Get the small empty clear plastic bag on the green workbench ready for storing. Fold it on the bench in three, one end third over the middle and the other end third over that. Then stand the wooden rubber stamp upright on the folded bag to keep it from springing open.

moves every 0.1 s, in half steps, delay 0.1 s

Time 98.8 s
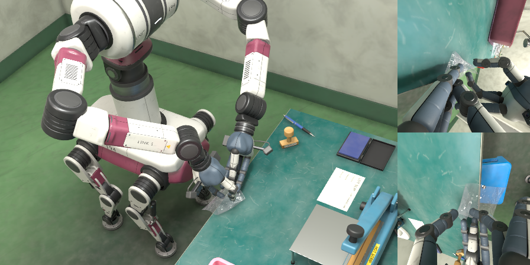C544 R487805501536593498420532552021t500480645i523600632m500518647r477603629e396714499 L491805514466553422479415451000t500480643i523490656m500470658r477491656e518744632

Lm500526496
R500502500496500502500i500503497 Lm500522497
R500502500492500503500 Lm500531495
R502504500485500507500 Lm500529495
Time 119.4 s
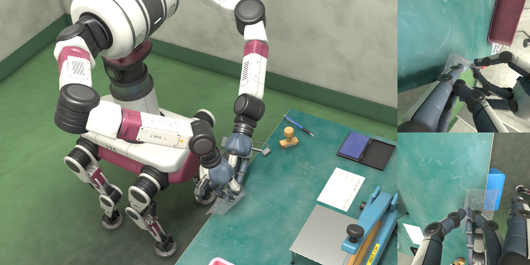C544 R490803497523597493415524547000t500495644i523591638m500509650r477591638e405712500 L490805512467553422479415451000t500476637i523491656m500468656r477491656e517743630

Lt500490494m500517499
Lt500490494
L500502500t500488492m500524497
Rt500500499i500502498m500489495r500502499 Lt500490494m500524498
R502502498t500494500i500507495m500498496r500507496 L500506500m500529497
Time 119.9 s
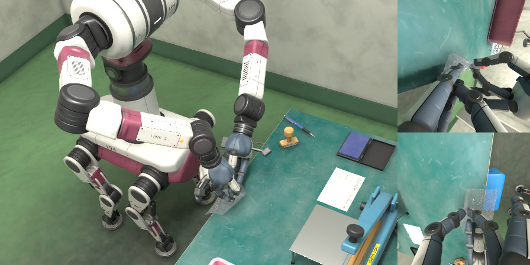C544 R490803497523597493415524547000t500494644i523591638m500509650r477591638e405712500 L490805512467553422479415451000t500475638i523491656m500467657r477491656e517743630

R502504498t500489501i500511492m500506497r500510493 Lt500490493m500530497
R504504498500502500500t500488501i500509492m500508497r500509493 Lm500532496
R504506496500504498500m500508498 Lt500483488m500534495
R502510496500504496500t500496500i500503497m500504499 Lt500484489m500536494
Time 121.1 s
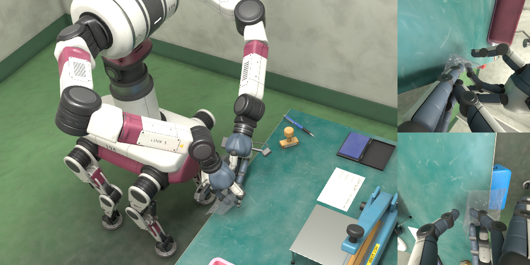C544 R491806496528596492419528552017t500482645i523600632m500517647r477602629e405713500 L490805512467553422479415452000t500479643i523491656m500469658r477491656e517744630

Lt500483489m500550487
Lt500482487m500550487
Lt500483489m500550486
Lt500482487m500551486
Lt500484489m500553485
Lt500484488m500554484
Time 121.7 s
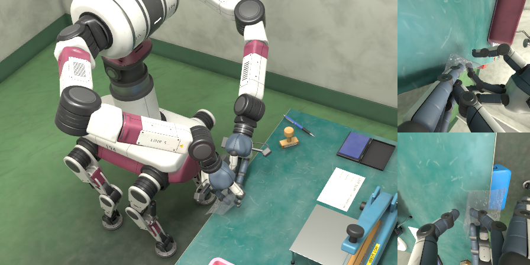C544 R491806496528596492419528552017t500482645i523600632m500517647r477602629e405713500 L490805512467553422479415451000t500479643i523491656m500470658r477491656e517743630

Lt500483488m500555483
Lt500484489
Lt500482488m500556482
Lt500484489m500556481
Lt500483488m500557481
Lt500484489
Lt500483488
Lt500484489
Lt500483488
Lt500484489
Lt500483488
Lt500484489
Lt500483488
Lt500484489
Lt500483488
Lt500484489
Lt500483488
Lt500484489
Lt500483488
Lt500484489
Lt500483488
Lt500484489
Lt500483488
Lt500484489
Lt500483488
Lt500484489
Lt500483488
Lt500484489
Lt500483488
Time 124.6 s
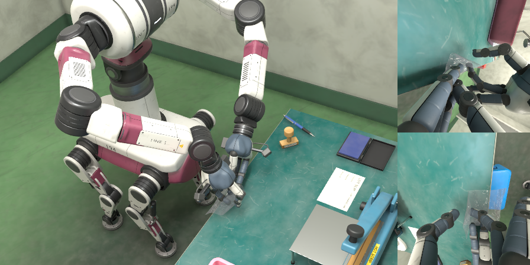C544 R491806496528596492419528552017t500482645i523600632m500517647r477602629e405713500 L490806512467553422479415451000t500479643i523491656m500470658r477491656e517744630

Lt500484489
Lt500483488
Lt500484489
Lt500483488
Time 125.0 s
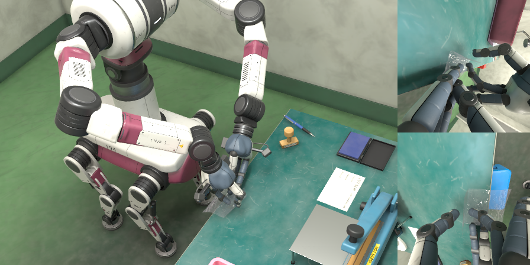C544 R491806496528596492419528552017t500482645i523600632m500517647r477602629e405713500 L490806512467553422479415451000t500479643i523491656m500470658r477491656e517744630

Lt500484489
Lt500483488
Lt500484489
Lt500483488
Lt500484489
Lt500483488
Lt500484489
Lt500483488
Lt500484489
Lt500483488
Lt500484489
Lt500483488
Lt500484489
Lt500483488
R502500500502502504500 Lt500484489
R504500498505504506500 Lt500483488
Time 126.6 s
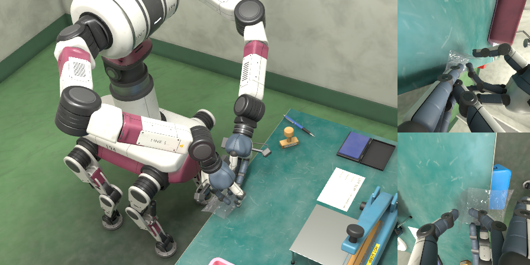C544 R491806496527596492419527552017t500482645i523600632m500517647r477602629e405713500 L490806512467553422479415451000t500479643i523491656m500470658r477491656e517744630

R506500497509508511500 Lt500484489
R506500495511512515500 L500500500t500483488
R506500497513514517500 Lt500484489
R506500497513514517500 Lt500483488
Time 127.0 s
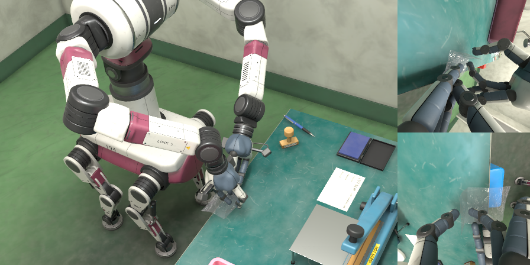C544 R492806496518598497421516559017t500482645i523600632m500517647r477602629e410714501 L490806512467553422479415451000t500479643i523491656m500470658r477491656e517744630

R506500499509510513500 Lt500484489
R504500500505506508500 Lt500483488
R502500500504502504500 Lt500484489
Lt500483488
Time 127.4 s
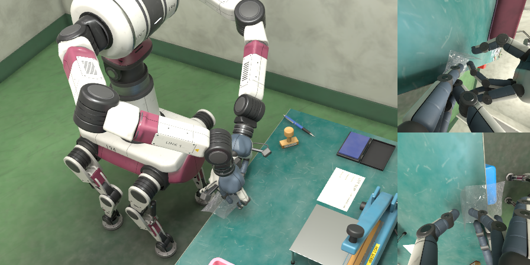C544 R493806496510599503424506565017t500482645i523600632m500517647r477602629e416715503 L490806512467553422479415451000t500479643i523491656m500470658r477491656e517744630

Lt500484489
Lt500483488
Rt500504500i500503497m500495500 Lt500484489
Rm500494500 Lt500483488m500528495
Rt500504500m500494499 Lt500484489m500531495
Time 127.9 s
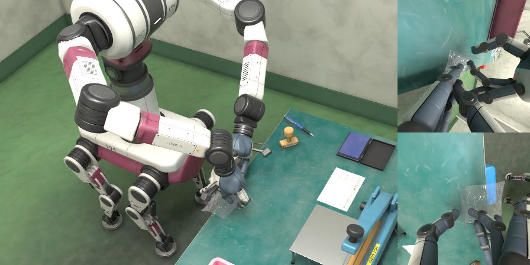C544 R493806496510599503424505565013t500484645i523600632m500515647r477602629e416715503 L490806512467553422479415451000t500479643i523491656m500470658r477491656e517744630

Rt500504500i500503497m500494499 Lt500483488m500534494
Rt500504500m500495500 Lt500485489m500538492
Rt500504500m500495500 Lt500484488m500541492
Rt500504500m500495500 Lt500485490m500542491
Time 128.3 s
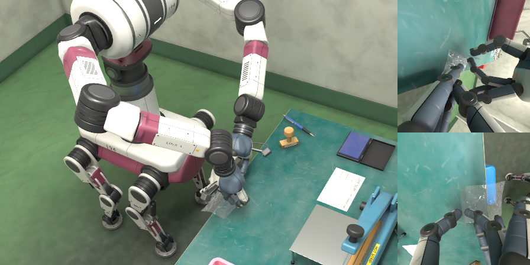C544 R493806496510599503424505565002t500488645i523599632m500508647r477602629e416715503 L490805512467553422480415451000t500478642i523491656m500469658r477491656e517744630

Rt500504500m500494500 Lt500483488m500545489
Rt500505500 Lt500484489m500547488
Rt500505500m500493499 Lt500484489m500550486
Rt500506499m500497498 Lt500486490m500551485
Rt500505498i500503497m500491496 Lm500554484
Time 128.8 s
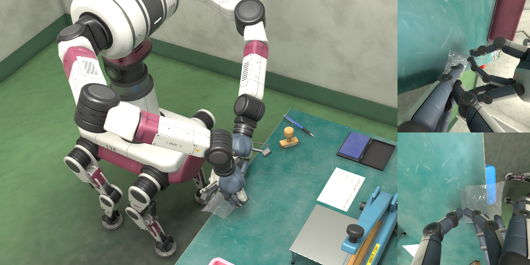C544 R493806496510599503424505565000t500490646i523599632m500507649r477602629e416715503 L490805512467553422479415451000t500478642i523491656m500469658r477491656e517744630

Rt500508496i500501499m500486493r500498502 Lt500485490m500555482
Rt500510495i500498502m500482492r500494505 Lt500482487m500556481
Rt500509496i500495504m500483493r500492506 L500494500t500483488m500530495
Ri500494504m500485493r500493506 L500488500t500482488m500518498
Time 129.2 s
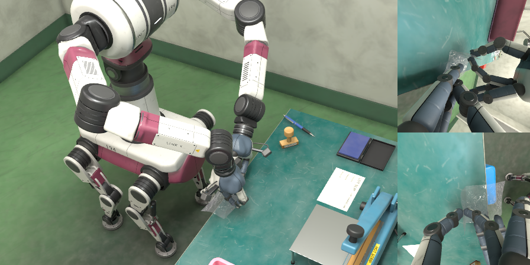C544 R493806496510599503424505565000t500491646i523597634m500507648r477600631e416715503 L490806512467553422479415451000t500479643i523491656m500471658r477491656e517744630

Rt500508497i500495504m500486494r500494505 L502484498t500484489m500516499
Ri500496503r500493504 L500486498t500484488m500516499
Ri500496502r500497502 L498492500t500487489m500518499
Rt500508497i500499500m500487495 Lt500488489m500518500
